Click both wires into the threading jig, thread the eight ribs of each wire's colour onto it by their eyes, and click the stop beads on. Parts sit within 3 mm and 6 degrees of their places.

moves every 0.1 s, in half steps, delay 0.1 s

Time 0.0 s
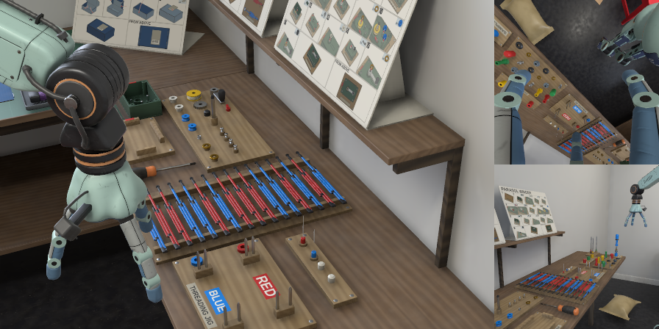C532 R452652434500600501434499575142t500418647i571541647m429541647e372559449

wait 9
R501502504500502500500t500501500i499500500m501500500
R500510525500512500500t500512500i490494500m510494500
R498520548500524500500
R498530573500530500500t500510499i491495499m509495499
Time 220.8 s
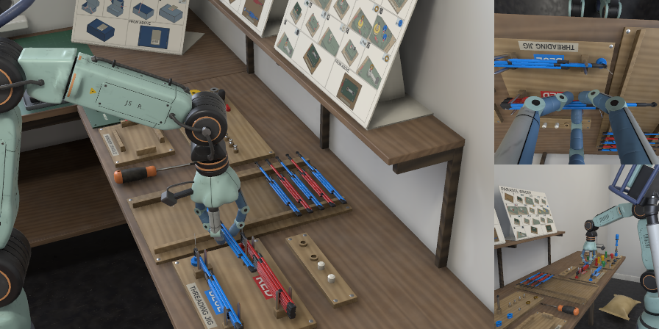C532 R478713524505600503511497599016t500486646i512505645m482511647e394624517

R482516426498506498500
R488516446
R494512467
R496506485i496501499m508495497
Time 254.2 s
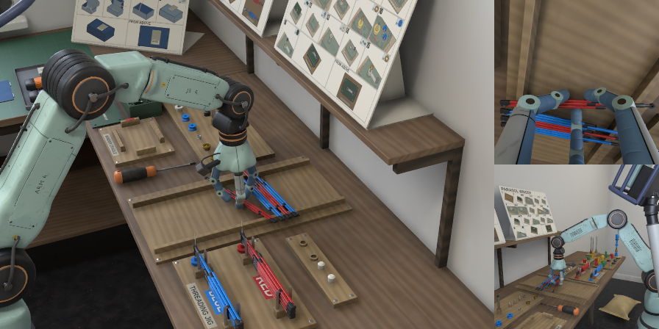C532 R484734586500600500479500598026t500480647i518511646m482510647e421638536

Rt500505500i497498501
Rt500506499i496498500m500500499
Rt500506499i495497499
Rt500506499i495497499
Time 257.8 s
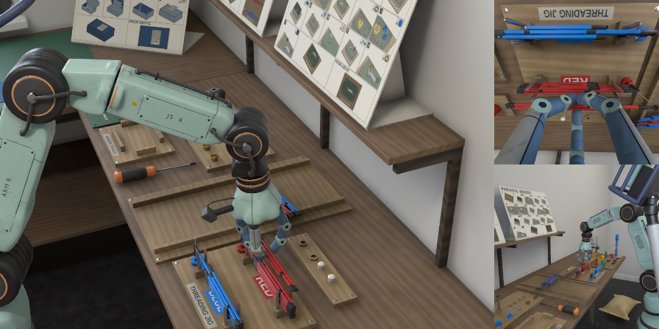C532 R497717518506600501514498599011t500492647i507503646m479513648e411629517

hold
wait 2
R500502500
R500504500
R500506500
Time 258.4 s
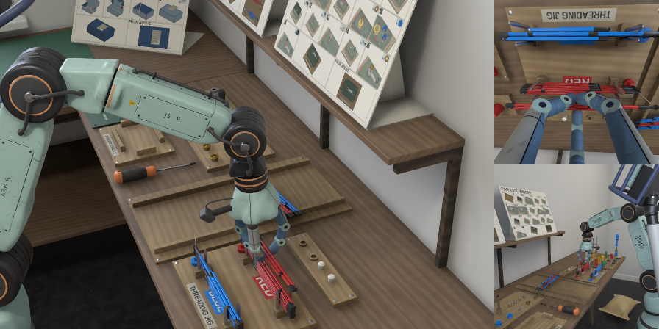C532 R497717517507600499514500599011t500492647i507503646m479513648e410629517

R500508500
R500508500
R500508500
R500510500
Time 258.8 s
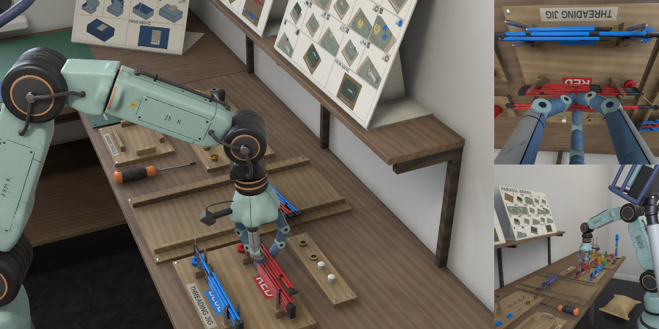C532 R497719517507600499514500599011t500492647i507503646m479513648e410629517

R500510500
R500506500
hold
hold
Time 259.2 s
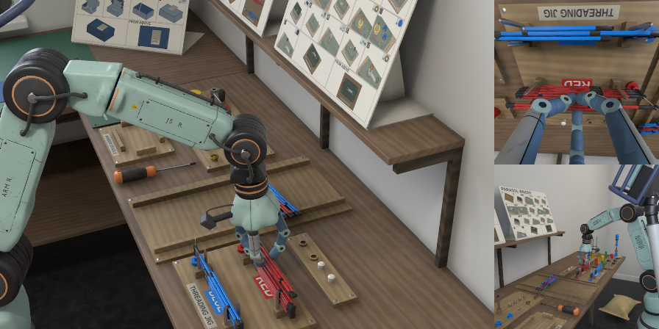C532 R497720517507600499514500599011t500492647i507503646m479513648e411629517

R498502500500502500500
R496504498500504500500
R496510498
R498514500
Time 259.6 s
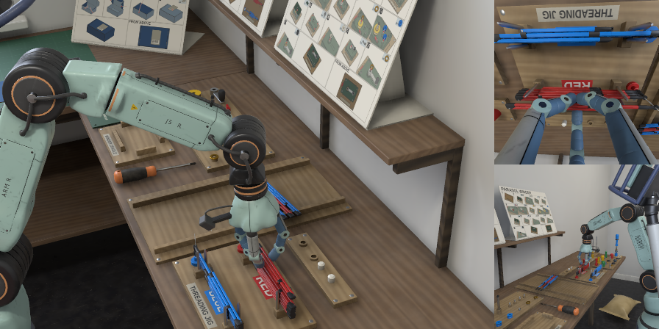C532 R496721517507600499516500599011t500492647i507503646m479513648e411629517

R500518500i495500498
R502518500
R500514500
R500508500
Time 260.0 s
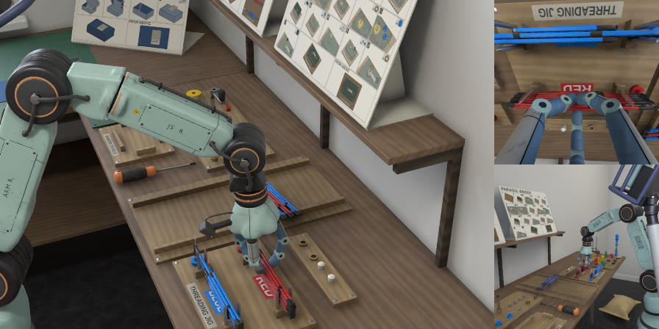C532 R496725517507600499516500599011t500492647i507503646m479513648e412630517

R500504500
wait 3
Rt500502499i498499499m504497498
Rt500499500i499500500m501500500
Rt500498500i502501500m498501500
Rt500496500i504503500m496502500
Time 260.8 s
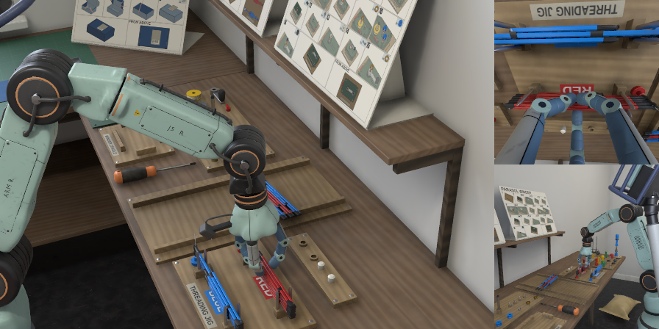C532 R496726517507600499516500599013t500491647i507503646m478514648e412630517

Rt500486500i512507500m492504499
Rt500486500i512508501m492504499
Rm498501499
Rm504497500
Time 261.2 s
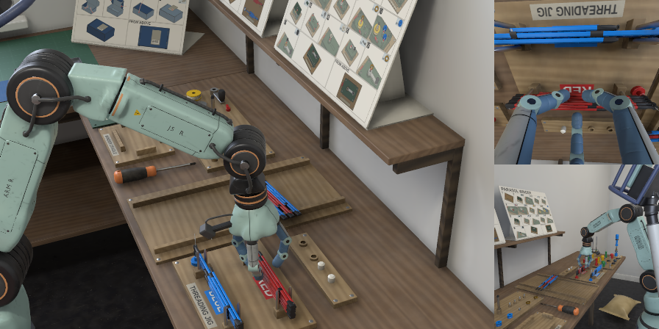C532 R496726517507600499516500599035t500478647i518510646m471517647e412630517

Rm507495500
Rm507496500
R500486500
R500466500
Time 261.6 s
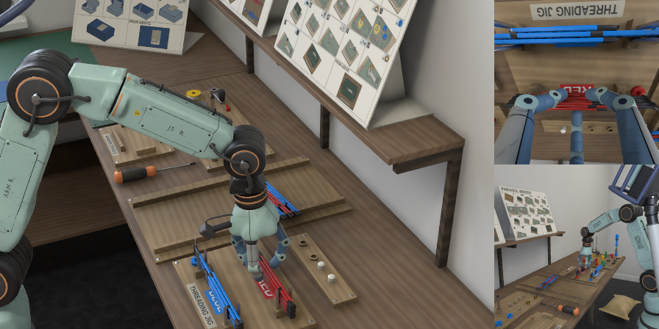C532 R496725517507600499516500599033t500476647i521512647m478513647e412630517

R498448514m501499500
R500438538
R501452566
R500478589500496502500
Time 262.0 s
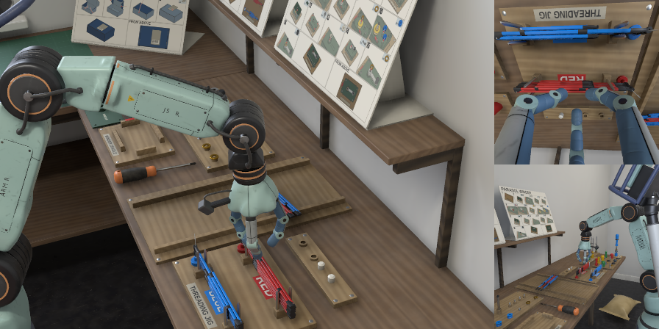C532 R496714522507600499516500599032t500476647i521512647m479512647e409628518

R500496603502492504500
R500502605502492504500
R498502604502494504500
R498502604502494502500
